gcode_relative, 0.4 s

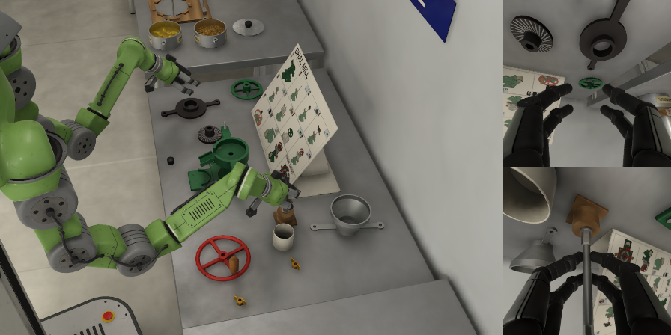R 690 -148 101, 68 18 -71, -25 97 0, 5, tips 18 -11 146, 18 10 146, -18 5 145, -18 -5 145. L 624 396 148, 70 6 -71, -9 100 0, 44, tips 18 30 147, 18 -30 146, -18 -30 146, -18 30 146. Base. Camera 86 -1045 1290, 33 62 -71, 89 -47 1

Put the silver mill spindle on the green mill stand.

T1 G91 G1 X0.2 Y0.2 Z14.2 A0.0 B0.0 C0.0 S0.0
T2 G91 G1 X-1.3 Y-19.2 Z-8.8 A-0.1 B0.8 C0.0 S43.9
